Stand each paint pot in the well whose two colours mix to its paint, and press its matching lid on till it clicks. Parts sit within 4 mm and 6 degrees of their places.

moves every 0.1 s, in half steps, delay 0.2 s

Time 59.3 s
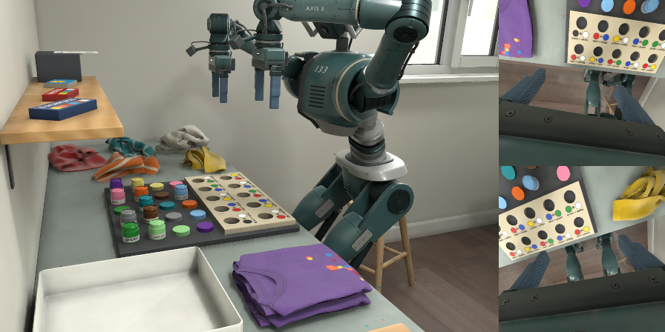C517 R478553594500600500473500596110e483506669 L511543519499600500473500596110e583493497

hold
R500496500 L500496500
R500484500e500484500 L500484500e500484500
R500468500e500468500 L500468500e500468500
R500456500e500458500 L500456500e500458500
R500448500e501454498 L500448500e500454503
R500450500e501454498 L500452500e500454503
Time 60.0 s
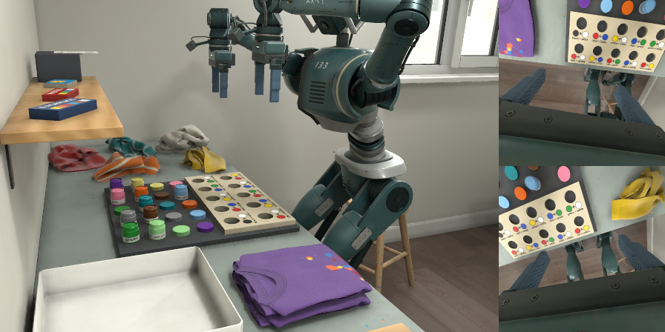C517 R478547594500600500473500596110e483501669 L511537519499600500473500596110e583488497

R500454500e500456500 L500456500e500456500
R500456500e500456500 L500456500e500458500
R500458500e500458500 L500458500e500458500
R500460500e500460500 L500460500e500458500
R500460500e500460500 L500460500e500458500
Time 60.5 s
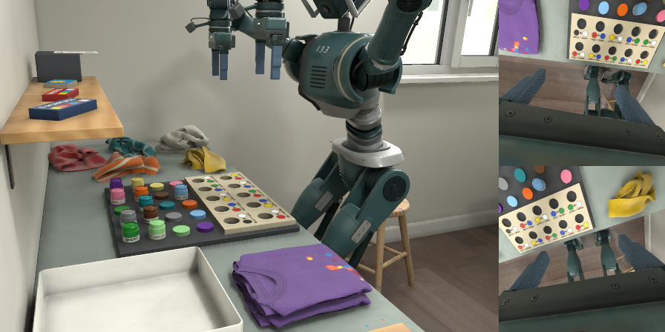C517 R478535594500600500473501596110e483491669 L511526519499600500473500596110e583478498

R500462500e500458500 L500460500e500460500
R500466500e499462502 L500466500e500462497
R500476500e497468500 L500478500e500468497
hold
hold
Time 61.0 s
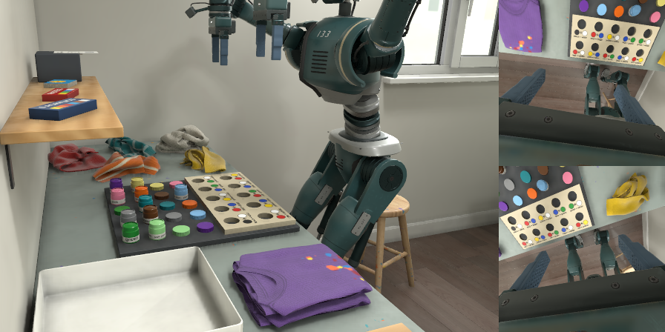C517 R478525594500600500473501596110e483480669 L511516519499600500473500596110e583467498

hold
R500498500 L500496500
hold
hold
B500502500
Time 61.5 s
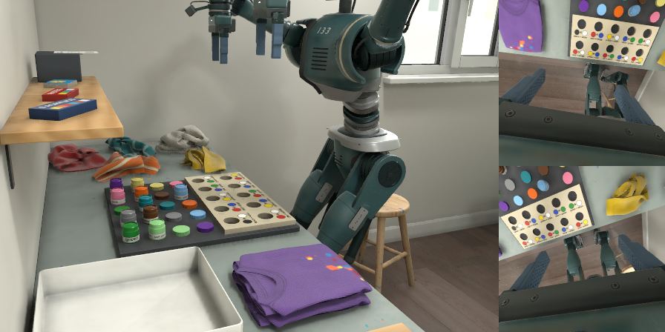C517 R478525594500600500473500596110e483478669 L511515520499600500473500596110e583465497

B501506501
B502510502
B503514503
B504518503
B505521504
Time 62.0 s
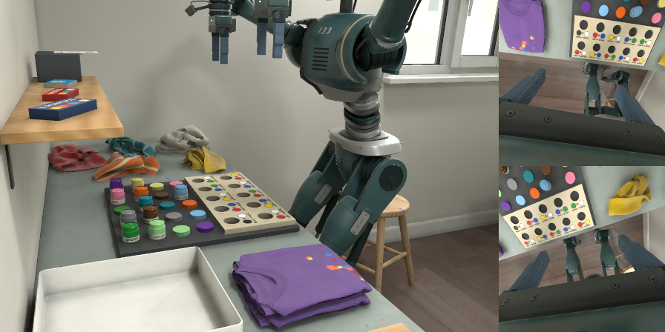C517 R479525590500600500473501596110e483478667 L512515516499600500473500596110e583465495

B505524504
B505527505
B506530505
B507532506
B507534506
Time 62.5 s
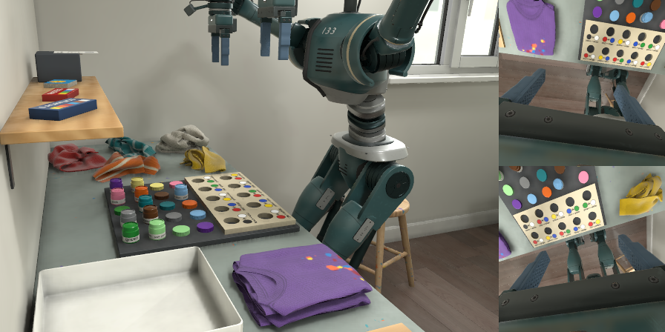C517 R480525576500600500471501596110e483478654 L514515503499600500471500596110e586465484

B507536506
B507537507
B508538507
B508539507
B508540507
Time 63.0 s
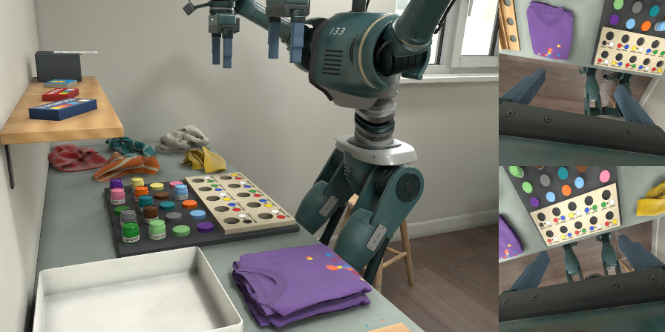C517 R482525555500600500469500595110e484478633 L518515482499600500469500595110e590465465

B508540507
B508539507
B508538507
B507537507
B507536507
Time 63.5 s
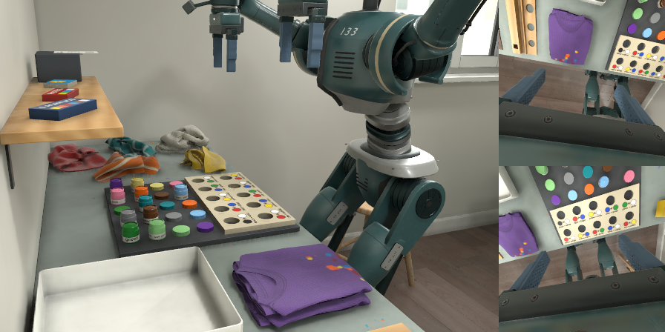C517 R486525528500600500467500594110e485478604 L524515457499600500466500594110e597465440

B507534506
B507532506
B506530505
B505527505
B505524504
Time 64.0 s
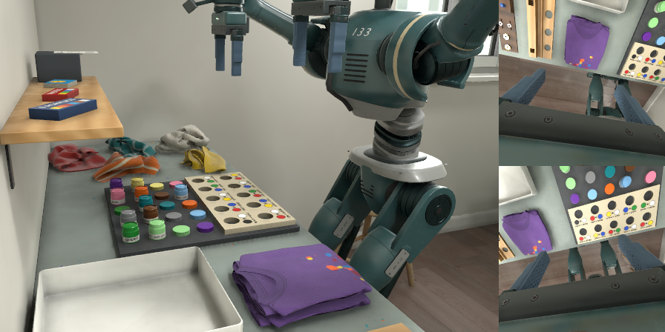C517 R489525510500600500465500593110e486478587 L528515439499600500464500593110e601465425

B504520504
B504517503
B503513502
B502510502
B501506501
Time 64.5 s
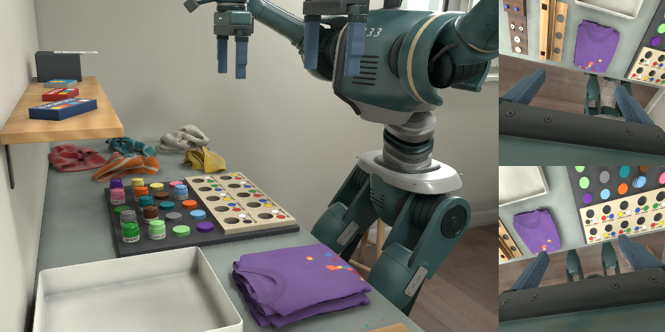C517 R491525497500600500463500593110e488478573 L532515427499600500463500593110e605465413

hold
hold
hold
E490501
E466502
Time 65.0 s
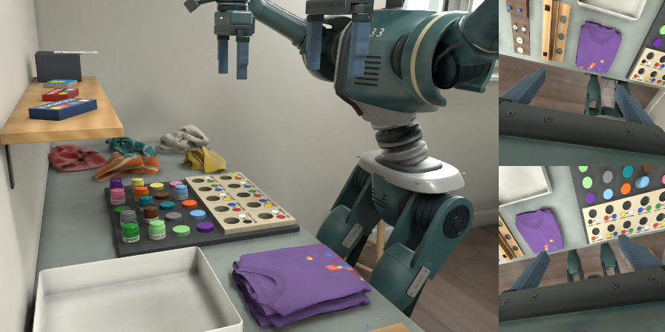C517 R492525495500600500463500593110e488478570 L532515425499600500463500593110e606465410

E432504
E400505
E379506
E374506
E387506
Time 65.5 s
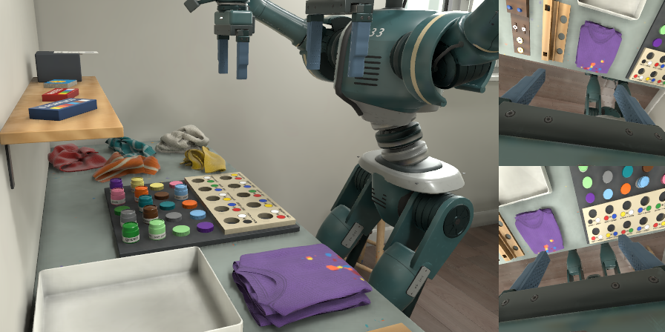C517 R492525495500600500463500593110e488478570 L532515425499600500463500593110e606465411

E416505
hold
hold
hold
hold
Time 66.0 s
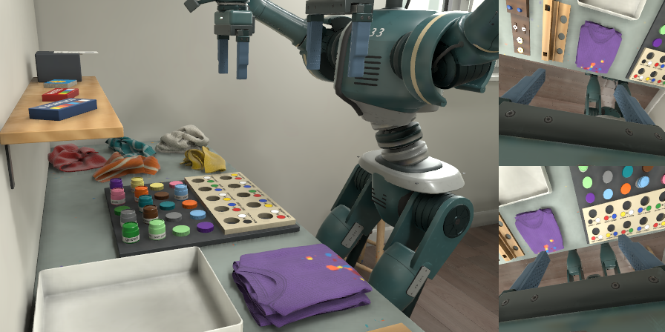C517 R492525495500600500463500593110e488478570 L532515425499600500463500593110e606465411

hold
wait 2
R493508511500502502460
R484522525498502504460
R473544542498504506460
R466564555499506508460
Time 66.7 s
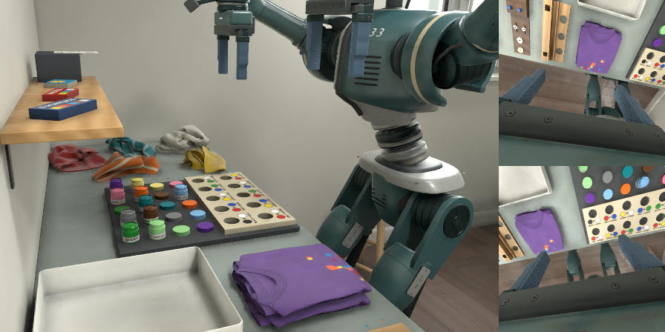C517 R491526496499600500464500593102e487479573 L532515424499600500463500593110e606465410

R460574561499506508463
R460578561497506508500
R460578561497506508500e497532564
R462580561499506510500
R462578559499506510500
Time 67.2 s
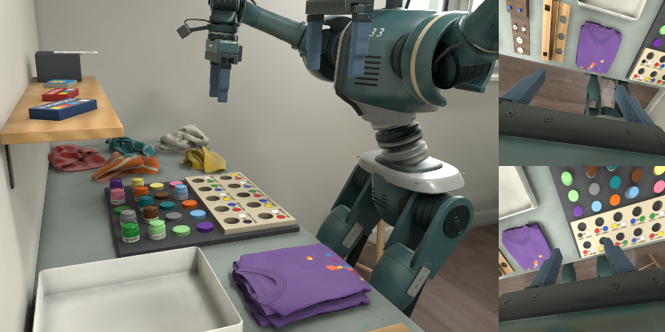C517 R481544511492600497469500595057e485488590 L532515425499600500463500593110e606465411

R464580557499506508500
R462580559497506508500
R462580559497506508500
R462580559499506510500
R462580557499506510500
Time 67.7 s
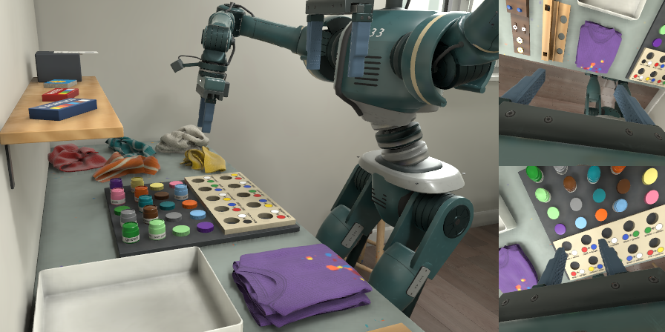C517 R472563525484599496473499596051e485497602 L532515425499600500463500593110e606465411

R462580557499506508500e513532539
R462582557497506508500e515532539
R464582557497506510500e514534533
R466580555499506508500
R469570548499506508500
